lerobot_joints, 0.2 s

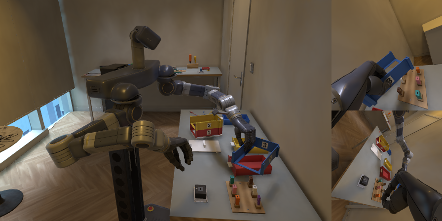R joints 101 83 -75 108 130 -80 -91, 363 -318 1092, 42 14 -90, -4 99 13, 7, tips 8 25 123, 18 30 116, 4 64 126, -12 47 122, -28 48 109. L joints 34 75 -84 95 58 -44 30, 556 -18 1029, 15 -28 -95, -76 58 -29, 0, tips 16 -43 123, 21 -56 126, 3 -51 125, -13 -47 121, -28 -49 110. Torso joints 609. Base. Camera 597 -968 1570, -38 85 -36, 92 39 -4
{"right_j1.pos": 100.7, "right_j2.pos": 82.6, "right_j3.pos": -74.8, "right_j4.pos": 107.5, "right_j5.pos": 130.2, "right_j6.pos": -79.5, "right_j7.pos": -91.5, "right_grip.pos": 7, "right_thumb_x.pos": 8.1, "right_thumb_y.pos": 24.6, "right_thumb_z.pos": 123.5, "right_index_x.pos": 18.4, "right_index_y.pos": 29.5, "right_index_z.pos": 115.6, "right_middle_x.pos": 4.2, "right_middle_y.pos": 63.6, "right_middle_z.pos": 125.8, "right_ring_x.pos": -12.4, "right_ring_y.pos": 47.2, "right_ring_z.pos": 121.7, "right_little_x.pos": -27.8, "right_little_y.pos": 48.4, "right_little_z.pos": 109.3, "left_j1.pos": 34.1, "left_j2.pos": 75.2, "left_j3.pos": -84.3, "left_j4.pos": 95.0, "left_j5.pos": 58.0, "left_j6.pos": -44.2, "left_j7.pos": 30.5, "left_grip.pos": 0, "left_thumb_x.pos": 16.2, "left_thumb_y.pos": -43.1, "left_thumb_z.pos": 123.3, "left_index_x.pos": 20.5, "left_index_y.pos": -55.9, "left_index_z.pos": 125.7, "left_middle_x.pos": 3.1, "left_middle_y.pos": -50.7, "left_middle_z.pos": 124.9, "left_ring_x.pos": -12.6, "left_ring_y.pos": -47.0, "left_ring_z.pos": 120.8, "left_little_x.pos": -27.8, "left_little_y.pos": -49.2, "left_little_z.pos": 109.5, "t1.pos": 608.7, "forward.pos": 0.0, "left.pos": 0.0, "turn_left.pos": 0.0}

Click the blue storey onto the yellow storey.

{"right_j1.pos": 100.8, "right_j2.pos": 82.9, "right_j3.pos": -74.5, "right_j4.pos": 108.5, "right_j5.pos": 130.2, "right_j6.pos": -79.0, "right_j7.pos": -90.7, "right_grip.pos": 5, "right_thumb_x.pos": 9.0, "right_thumb_y.pos": 26.3, "right_thumb_z.pos": 122.8, "right_index_x.pos": 18.7, "right_index_y.pos": 26.9, "right_index_z.pos": 114.1, "right_middle_x.pos": 3.9, "right_middle_y.pos": 63.9, "right_middle_z.pos": 126.1, "right_ring_x.pos": -12.4, "right_ring_y.pos": 47.1, "right_ring_z.pos": 121.7, "right_little_x.pos": -27.7, "right_little_y.pos": 48.4, "right_little_z.pos": 109.3, "left_j1.pos": 35.1, "left_j2.pos": 75.0, "left_j3.pos": -84.3, "left_j4.pos": 95.7, "left_j5.pos": 58.3, "left_j6.pos": -43.9, "left_j7.pos": 30.1, "left_grip.pos": 0, "left_thumb_x.pos": 19.2, "left_thumb_y.pos": -87.1, "left_thumb_z.pos": 91.3, "left_index_x.pos": 18.5, "left_index_y.pos": -22.9, "left_index_z.pos": 105.7, "left_middle_x.pos": 5.5, "left_middle_y.pos": -36.2, "left_middle_z.pos": 116.1, "left_ring_x.pos": -11.6, "left_ring_y.pos": -43.0, "left_ring_z.pos": 118.7, "left_little_x.pos": -27.7, "left_little_y.pos": -49.2, "left_little_z.pos": 109.5, "t1.pos": 608.8, "forward.pos": -9.0, "left.pos": 29.6, "turn_left.pos": 1.5}
